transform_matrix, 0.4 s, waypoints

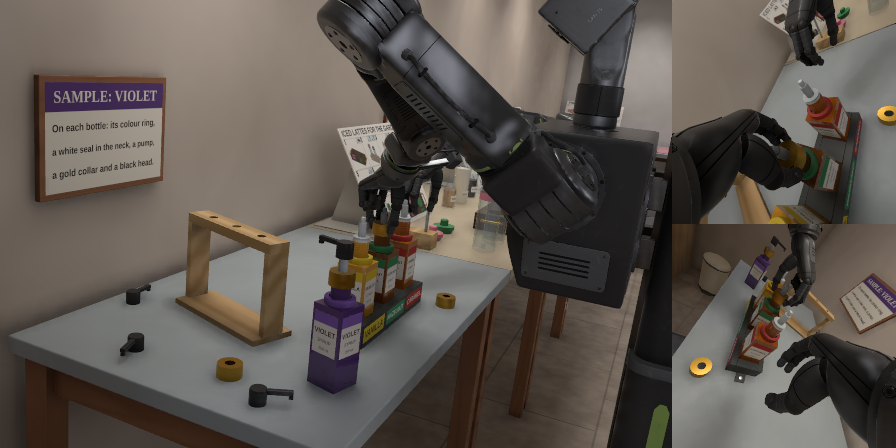R 364 -197 971, 0 0 -100, 41 91 0, 37, tips 13 15 104, 20 64 105, 5 64 105, -9 34 56, -18 33 50. L 363 3 971, 0 0 -100, -79 62 0, 33, tips 14 -16 104, 20 -62 105, 5 -61 105, -8 -34 50, -18 -33 46. Base. Camera -52 1079 1249, 41 -88 -24, -89 -44 9
right matrix: -0.913 0.409 0.003 0.364 0.409 0.913 0.001 -0.197 -0.002 0.002 -1.000 0.971; gripper: 0.037; thumb: 0.013 0.015 0.104; index: 0.020 0.064 0.105; middle: 0.005 0.064 0.105; ring: -0.009 0.034 0.056; little: -0.018 0.033 0.050
left matrix: -0.619 -0.786 -0.004 0.363 -0.786 0.619 0.002 0.003 0.001 0.004 -1.000 0.971; gripper: 0.033; thumb: 0.014 -0.016 0.104; index: 0.020 -0.062 0.105; middle: 0.005 -0.061 0.105; ring: -0.008 -0.034 0.050; little: -0.018 -0.033 0.046
base: 0.000 0.000 0.000

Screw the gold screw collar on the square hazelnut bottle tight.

right matrix: -0.913 0.409 0.003 0.363 0.409 0.913 0.001 -0.198 -0.002 0.002 -1.000 0.971
left matrix: 0.131 -0.991 0.002 0.363 -0.991 -0.131 0.001 0.002 -0.001 -0.002 -1.000 0.971; gripper: 0.042; thumb: 0.013 -0.011 0.104; index: 0.020 -0.067 0.105; middle: 0.005 -0.066 0.105; ring: -0.008 -0.034 0.052; little: -0.017 -0.033 0.045
